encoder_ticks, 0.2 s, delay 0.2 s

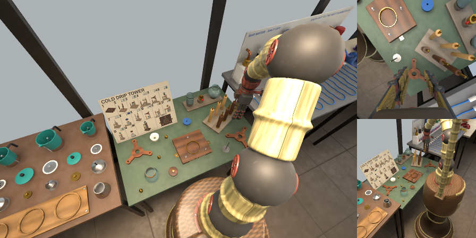R joints 41 12 25 100 -1 43 -102, 426 -350 233, -1 0 -100, 88 -48 -1, 42. Torso joints 241. Base. Head -23 55. Camera 42 159 962, 53 -22 -82, -39 -92 0
2518,2179,2335,3186,2040,2541,884,42,241,0,0,2048,1788,2672

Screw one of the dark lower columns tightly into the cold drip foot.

2447,2219,2322,3135,2050,2565,798,42,241,0,0,2048,1788,2672
